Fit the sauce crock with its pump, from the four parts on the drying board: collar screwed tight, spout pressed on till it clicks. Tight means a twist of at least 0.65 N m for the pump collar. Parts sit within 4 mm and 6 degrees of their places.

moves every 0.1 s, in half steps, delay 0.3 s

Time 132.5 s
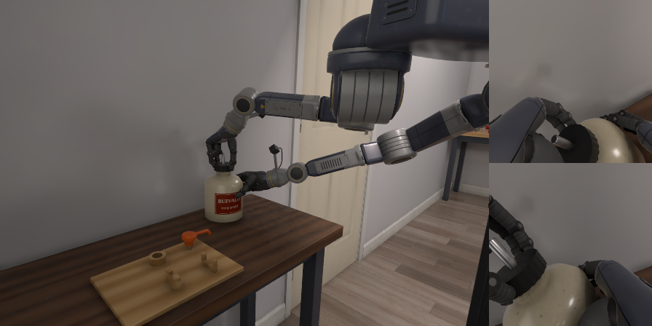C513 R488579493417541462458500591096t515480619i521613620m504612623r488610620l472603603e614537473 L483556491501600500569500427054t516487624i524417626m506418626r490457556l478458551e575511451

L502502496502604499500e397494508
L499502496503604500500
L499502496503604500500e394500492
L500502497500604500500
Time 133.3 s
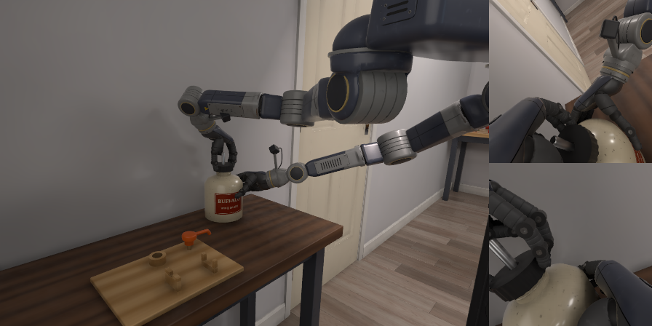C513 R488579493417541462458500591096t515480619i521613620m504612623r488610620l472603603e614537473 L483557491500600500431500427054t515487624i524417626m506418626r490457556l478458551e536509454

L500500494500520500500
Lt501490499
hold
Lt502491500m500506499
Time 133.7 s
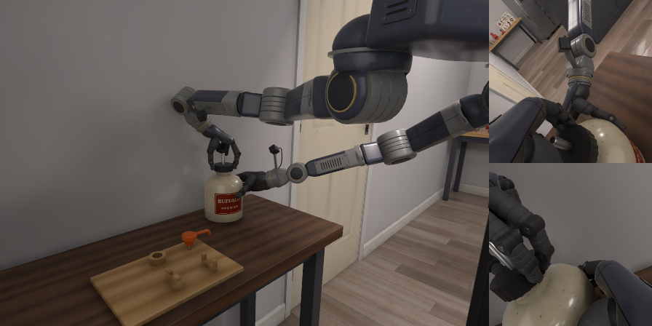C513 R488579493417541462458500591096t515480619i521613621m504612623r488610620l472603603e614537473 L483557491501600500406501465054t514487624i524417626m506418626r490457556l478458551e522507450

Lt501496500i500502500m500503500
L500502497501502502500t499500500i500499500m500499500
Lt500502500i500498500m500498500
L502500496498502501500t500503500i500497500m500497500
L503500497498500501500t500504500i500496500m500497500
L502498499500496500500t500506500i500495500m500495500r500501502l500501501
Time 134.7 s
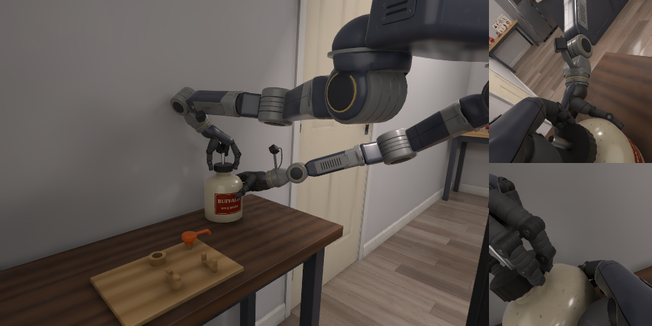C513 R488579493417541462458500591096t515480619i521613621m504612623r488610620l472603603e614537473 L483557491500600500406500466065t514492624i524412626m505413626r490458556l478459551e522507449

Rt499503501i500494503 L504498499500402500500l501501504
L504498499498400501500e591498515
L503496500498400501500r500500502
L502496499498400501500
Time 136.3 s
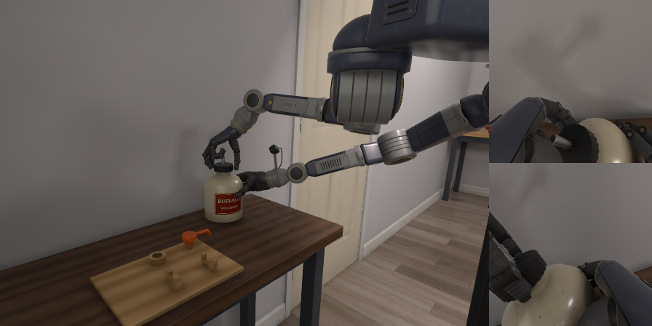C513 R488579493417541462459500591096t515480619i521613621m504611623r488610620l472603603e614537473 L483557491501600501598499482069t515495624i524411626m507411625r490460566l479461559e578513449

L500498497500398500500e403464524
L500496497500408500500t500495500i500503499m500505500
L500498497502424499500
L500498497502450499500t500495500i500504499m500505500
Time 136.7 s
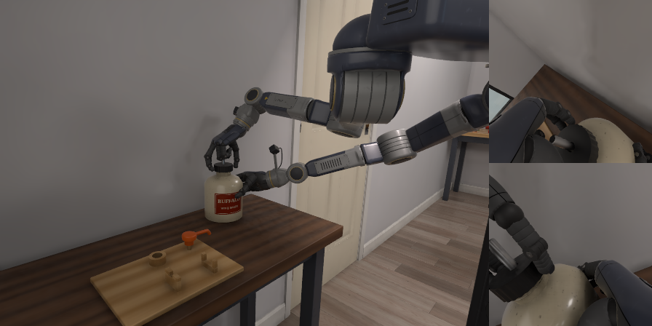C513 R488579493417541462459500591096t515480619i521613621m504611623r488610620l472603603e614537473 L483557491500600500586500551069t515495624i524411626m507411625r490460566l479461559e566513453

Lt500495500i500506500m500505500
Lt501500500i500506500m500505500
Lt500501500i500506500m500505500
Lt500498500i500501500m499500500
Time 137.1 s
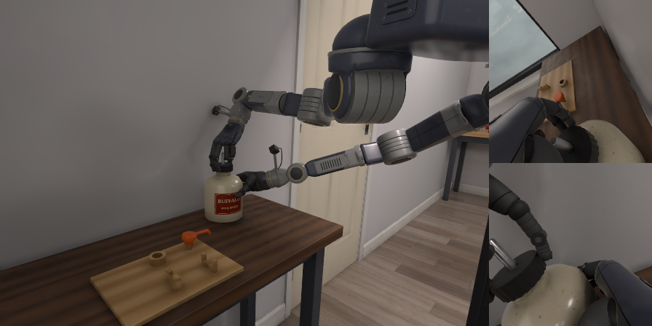C513 R488579493417541462459500591096t515479619i521612621m504611623r488610620l472603603e614537473 L483557491499600500546501589061t515491624i524415625m507416625r490460566l479461559e548507455

L504500499502498499500t500492500i499501500m500501500r500499498l500499499
L504500499500512500500t501487499i499503500m500503499r500500497l501500497e513496502
L502500499500538500500t501489499i499505500m500505499r500500497l501500497
L502500499500564500500i500506500m500506499r500500497l501500497
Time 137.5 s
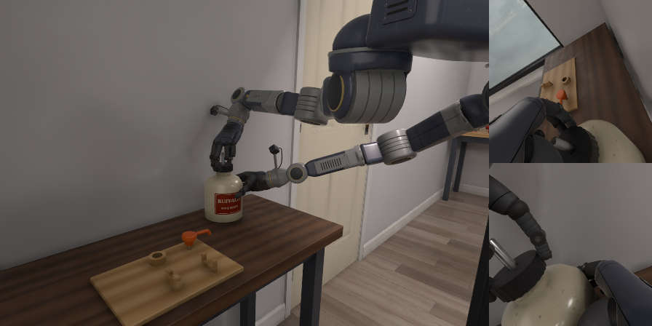C513 R488579493417541462459500591096t515479619i521612621m504611623r488610620l472603603e614537473 L483557491500600500544500590057t515491624i524419625m506419625r490460566l479461559e547507455

L502500499500586500500t499490500i500507500r500500497
L502500499500598500500r500500497l500500498e600522479
L503500497501602502500r500500497l500500498
L504500499501598502500
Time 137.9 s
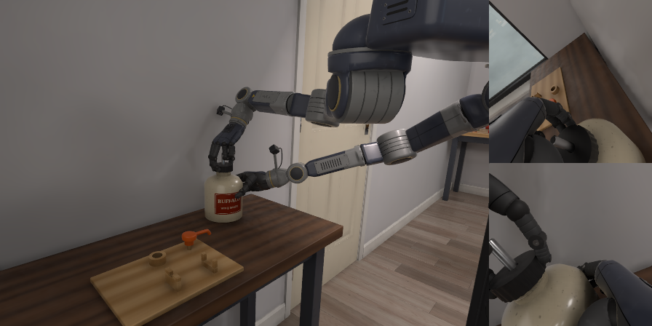C513 R488579493417541462459500591096t515479619i521612621m504611623r488610620l472603603e614537473 L483557491501600500566499575055t516488624i524418625m506419625r490460563l479461556e557509455

L503500497501590502500t499490499r500499497l500499498e541486489
L502500499500586500500
L503500497500582500500
L503500497501580502500t498490499r499499499l500499499e488478507
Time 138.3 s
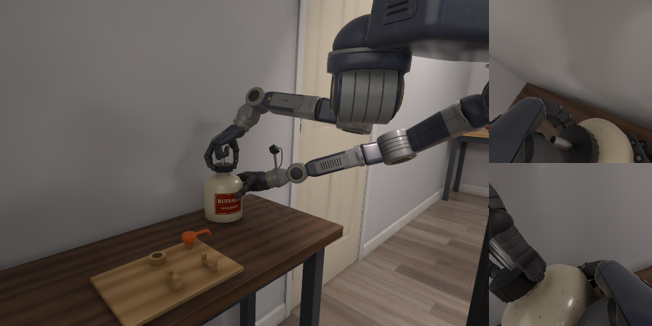C513 R488579493417541462459500591096t515479619i521612621m504611623r488610620l472603603e614537473 L483557491501600500599499510054t516488625i524419625m506419625r491460559l479461553e576512451

L503500497503580500500
L502500499502582499500
L502502499502586499500r500499499l500499499e436484520
L502502499502594499500
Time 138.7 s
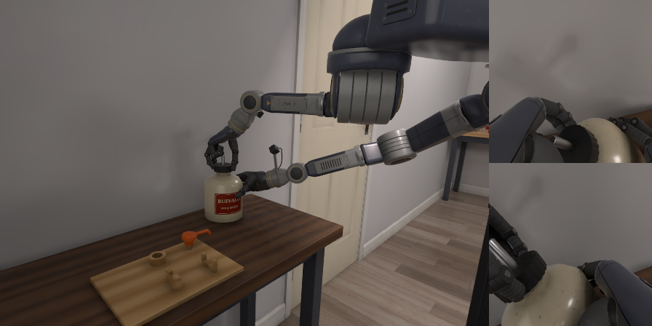C513 R488579493417541462459500591096t515479619i521612621m504611623r488610620l472603603e614537473 L483557491500600500587500450054t516488625i524418626m506419625r490459557l479460552e578506451

L502500499502600499500e405492517
L502500499502602499500
L502500499502604499500e393500504
L500500497500604497500
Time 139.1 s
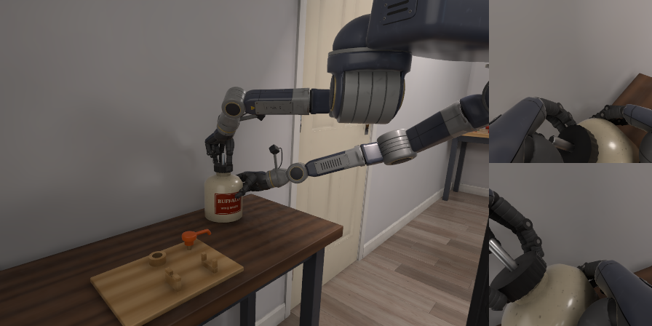C513 R488579493417541462459500591096t515480619i521612621m504611623r488610620l472603603e614537473 L483557491500600500539500408054t515488625i524418626m506418625r490458556l478458551e566503454

L500500497500602497500
L500500497502602499500e399504483
L500500497502598499500
L500500497500584497500
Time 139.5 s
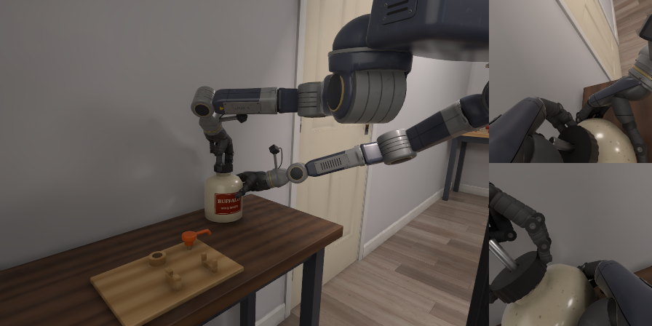C513 R488579493417541462459500591096t515479619i521612621m504611623r488610620l472603603e614537473 L483557491499600500464500407054t515489624i524419626m506419625r490458556l478458551e545503456

L502500496499564498500
L502500496500534500500
hold
L502500496499502498500
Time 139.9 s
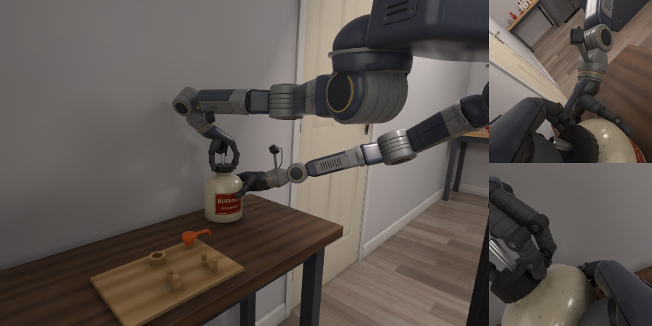C513 R488579493417541462459500591096t515479619i521612621m504611623r488610620l472603603e614537473 L483557491500600500412500453054t515489624i524419626m506419625r490458556l478458551e526504452

hold
hold
L502500499500502500500t499493500i499504500m501504500r500499500
Lt500498500i500501500m500501500r500499500
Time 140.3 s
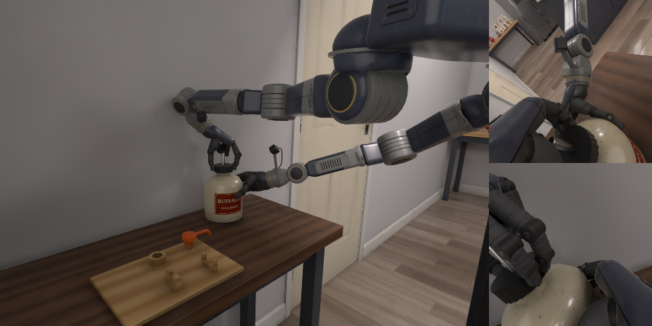C513 R488579493417541462459500591096t515480619i521612621m504611623r488610620l472603603e614537473 L483557491500600500406500467054t515489624i524419626m506419625r490458556l478458551e523504450

L500500497500502500500t500501500i500499500m500499500r500501500
Lt500502500i500498500m500498500r500501500
L502500499500500500500t500504500i500497500m500497500
L503500497500494500500t500505500i500496500m500496500
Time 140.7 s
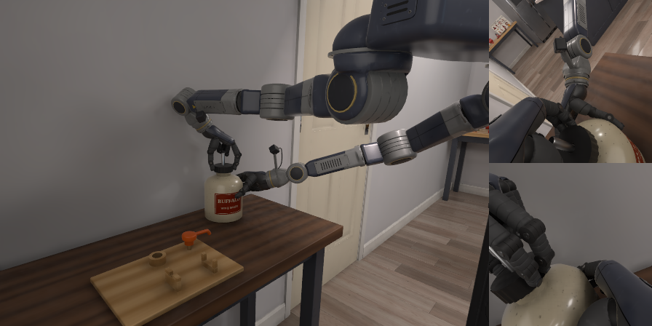C513 R488579493417541462459500591096t515479619i521613621m504611623r488610620l472603603e614537473 L483557491500600500405500468055t515489625i524418626m506418625r490457556l478458551e522504450

L503498497500472500500t500505500i500495500m500495500r500502503l500501501
L504498499500448500500t500503500r500501506l500502505e543496516
Rt499505501m501499500 L504498499500424500500r500501505l500502504
Ri499495501 L503498500500408500500l501501506
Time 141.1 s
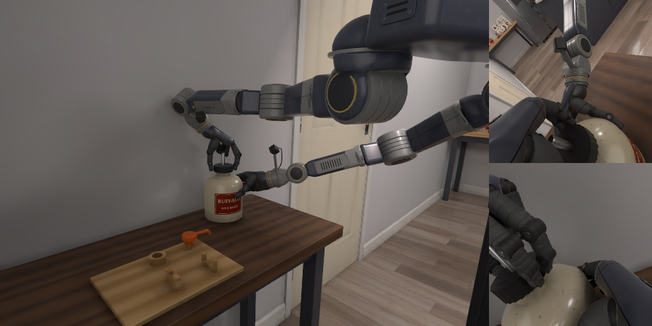C513 R488579493417541462459500591096t515479619i521612621m504611623r488610620l472603603e614537473 L483558491500600500406500466063t515493625i524415626m506415625r490458556l478458551e522505450

L502498499500400500500r500500502e586492519
L503498497498400501500r500500502l501500504
L503498497498400501500r500500502l500500502e597494507
L502498499498400501500r500500502
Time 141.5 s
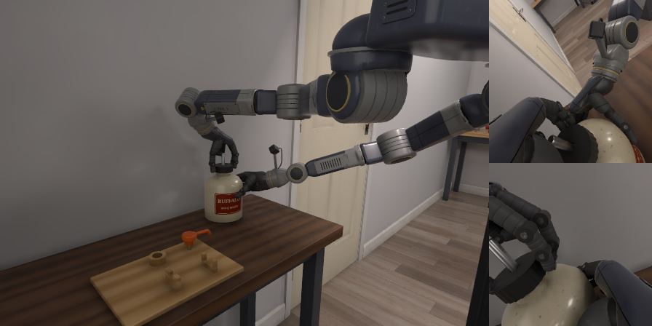C513 R488579493417541462459500591096t516480619i521612621m505611623r488610620l472603603e614536473 L483558491501600500437501423069t515496625i524411626m506411625r490460562l478461556e536504454

L502496499498400501500r500500502e596502493
L502498499498400501500r500500502
L503496500500406503500e584504482
L503496500500416503500e562490484
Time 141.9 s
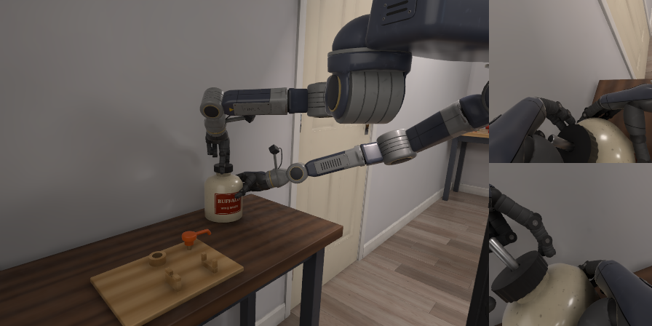C513 R488579493417541462458500591096t516480619i521612620m505612623r488610620l472603603e614537473 L483558491501600500508500400069t515496625i524411626m506411625r490460564l479461559e557503456

L503496500498422501500
Rt499503501i500494503m500497501 L501498502498424501500
L501498502498424501500
L501498502498422501500
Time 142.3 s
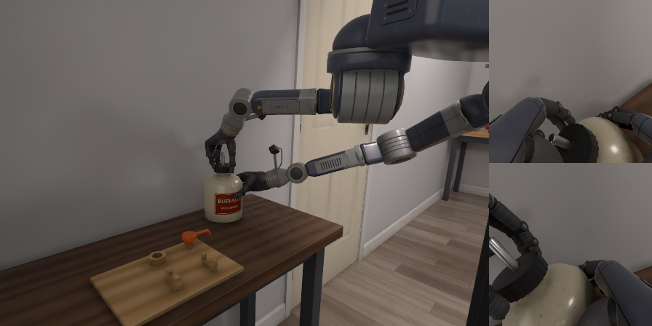C513 R488579493417541462458500591096t515481619i521612620m505612623r488610620l472603603e614537473 L483557490501600500571500430069t515496625i524411626m506411625r490460566l479461559e574502452

L500500500500420500500e483532501
L499500498500416500500
L502498499500408500500
L502498499500400500500e423492523
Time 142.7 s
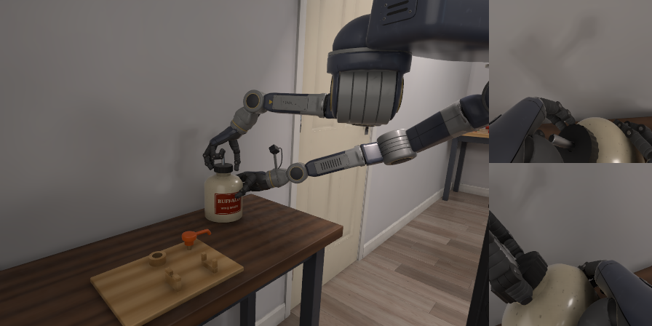C513 R488579493417541462459500591096t515480619i521612621m504611623r488610620l472603603e614537473 L483557491501600500598499481069t515496625i524411626m506411625r490460566l479461559e579509450

L500500497499398498500
L499498498500404500500t500496500i499504500m500505500e387464522
L499498498500420500500
L502496499502444499500t500496500i500504500m500505500
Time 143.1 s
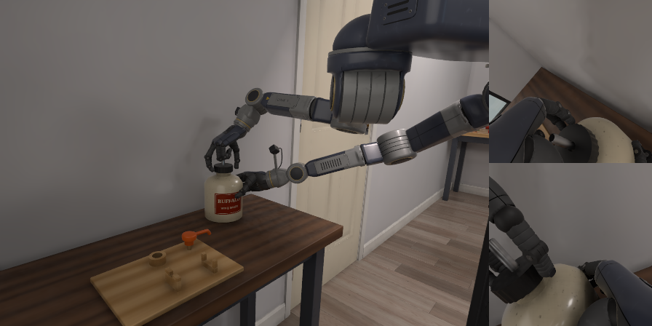C513 R488579493417541462459500591096t515480619i521612621m504611623r488610620l472603603e614537473 L484557491500600500588500548069t515496625i524411626m506411625r490460566l479461559e569511453

L502498496500474497500t500496500i500504500m500505500
Rt498505501i500495501m499499500 Lt500496500i500504500m500505500
Lt500496500i500504500m500505500
Lt500501500i500505500m500501500
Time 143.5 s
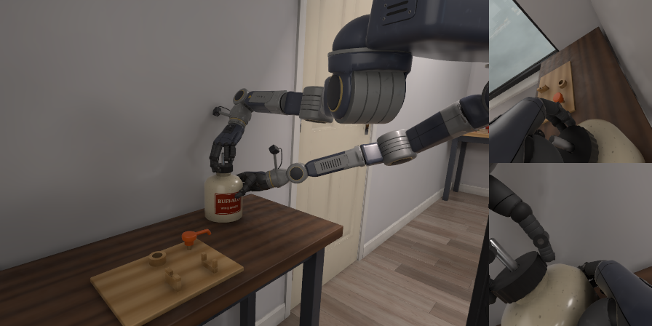C513 R488579493417541462459500591096t516480618i521612621m505611623r488610620l472603603e614537473 L483557491499600500546501589061t515492625i524415626m506416625r490460566l479461559e548505456

L502500499502500499500t500498500i500501500
L503500500502508499500t500493500i500502500m500503500r500500499l500500499
L503500500502532499500t501488499i500503499m500505499r500500497l501500497
L504500499501558502500t501490499i500504499e580516498
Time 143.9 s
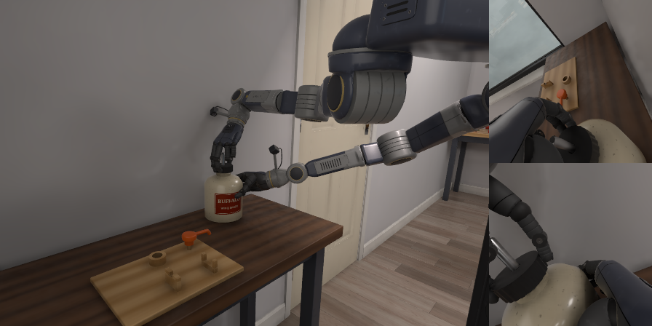C513 R488579493417541462458500591096t516480618i521612620m504612623r488610620l472603603e614537473 L483557491500600499544500590057t515491625i524419626m506419626r490460566l479461559e546505456

L504500499501582502500t500490499i499506499m500507498r500500497
L502500499501596502500i499506500m500507499r500500497l500500498
L502500499501602502500l500500498e590508479
L503498500501600502500r500500497l500500498
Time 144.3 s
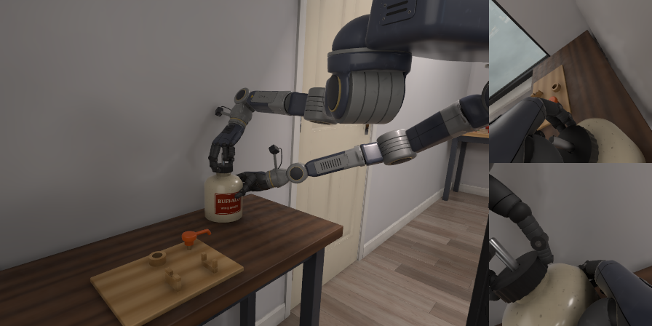C513 R488579493417541462458500591096t515480618i521612620m504612623r488610620l472603603e614537473 L483557491501600500563499577055t516489624i524419625m506419625r490460564l479461557e556507455

L504498499501592502500r500500497l500499498
L504500499501584502500e525466495
L503500497501578502500t498490500r500499498l500499498
L503500497500576500500
